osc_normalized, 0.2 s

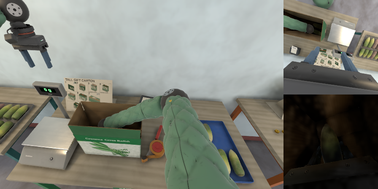R 728 -259 35, -9 -53 -84, -94 33 -11, 55. L 851 56 618, -7 2 -100, 34 94 0, 70. Base. Camera 235 -224 915, 70 -23 -68, -29 -96 2

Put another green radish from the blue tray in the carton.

[-0.005, 0.001, -0.009, 0.000, 0.000, 0.000, -0.21, 0.000, 0.000, 0.000, 0.000, 0.000, 0.000, -0.28, 0.000, 0.000, 0.000]
